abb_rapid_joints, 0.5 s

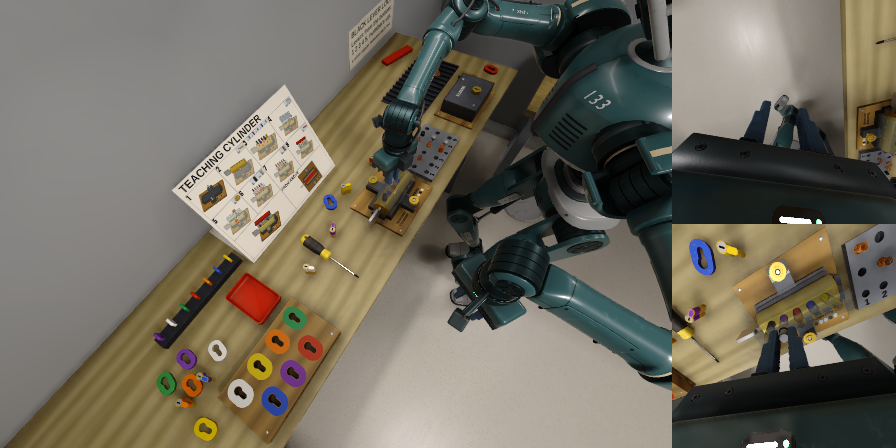R joints 105 -3 -111 68 -67 76 111, 487 68 143, 0 0 -100, -71 -71 0, 12. L joints 106 87 -91 114 -83 104 -122, 351 421 215, 0 0 -100, 50 -86 0, 36. Torso joints 386. Base. Camera 556 572 823, 9 -46 -88, -100 -7 -7
T_ROB_R: MoveAbsJ [105.2,-3.4,-111.1,68.0,-67.1,76.2,110.9], vmax, fine, tool0;
T_ROB_R: g_MoveTo 12.3;
T_ROB_L: MoveAbsJ [106.5,87.0,-91.2,113.8,-83.0,103.8,-122.2], vmax, fine, tool0;
T_ROB_L: g_MoveTo 36.2;
Set_torso [385.5];
Set_base [0.0,0.0,0.0];

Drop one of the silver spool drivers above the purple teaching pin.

T_ROB_R: MoveAbsJ [104.1,-3.6,-111.8,68.0,-67.9,75.0,111.1], vmax, fine, tool0;
T_ROB_R: g_MoveTo 0.3;
Set_base [0.1,0.2,0.0];
